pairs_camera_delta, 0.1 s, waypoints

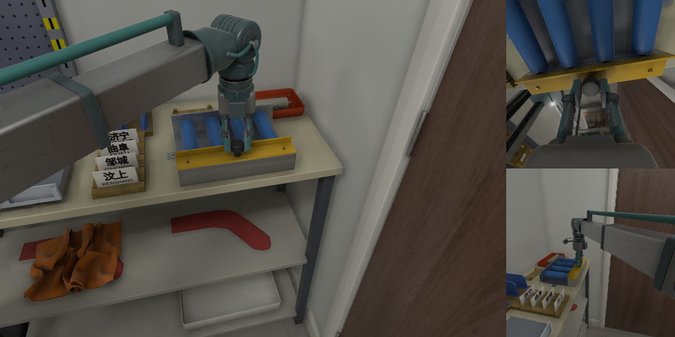R -35 -55 741, -1 76 65, 99 -6 9, 29. Base. Camera 522, 1 -76 -65

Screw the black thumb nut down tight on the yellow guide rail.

position x=+0 y=+0 z=+0 rotation rx=-0.2 ry=+15.1 rz=+12.8 grip=-10 | base forward=+0 left=+0 turn_left=+0.0
